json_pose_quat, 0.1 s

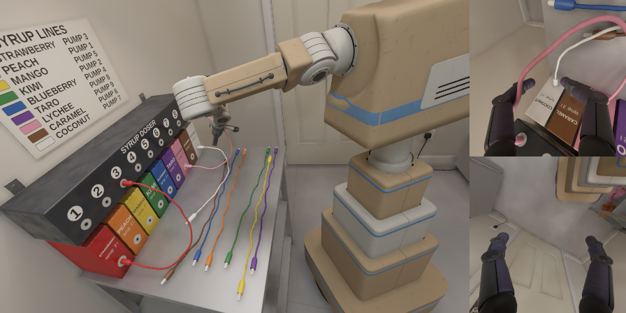R 271 -345 285, 0 0 -100, 0 100 0, 126, tips 0 -74 146, 0 74 147. L 421 539 125, 66 16 -73, -71 47 -53, 42, tips 0 30 146, 0 -29 147. Base. Camera -477 569 609, 82 -8 -57, -25 -94 -22
{"right": {"position": [0.271, -0.345, 0.285], "rotation": [0.001, 0.000, -1.000, 0.001], "gripper": 0.126, "thumb": [0.000, -0.074, 0.146], "index": [0.000, 0.074, 0.147]}, "left": {"position": [0.421, 0.539, 0.125], "rotation": [0.346, -0.502, 0.784, -0.118], "gripper": 0.042, "thumb": [0.000, 0.030, 0.146], "index": [0.000, -0.029, 0.147]}, "base": [0.000, 0.000, 0.000]}

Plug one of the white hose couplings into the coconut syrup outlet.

{"right": {"rotation": [0.000, 0.000, -1.000, 0.000]}, "left": {"position": [0.395, 0.509, 0.133], "rotation": [0.324, -0.492, 0.794, -0.147], "gripper": 0.043}}
